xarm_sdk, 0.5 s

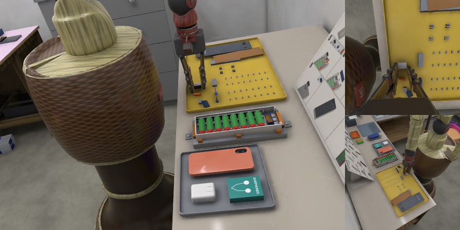R 315 59 788, 1 -1 -100, 100 8 1, 25. Camera 435 -822 1314, -20 79 -58, 98 11 -19
arm.set_servo_cartesian([314.6, 58.7, 787.5, 179.6, 0.4, 94.4])
arm.set_gripper_position(159)

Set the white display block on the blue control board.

arm.set_servo_cartesian([316.2, 61.3, 802.8, 180.0, 1.9, 93.9])
arm.set_gripper_position(119)
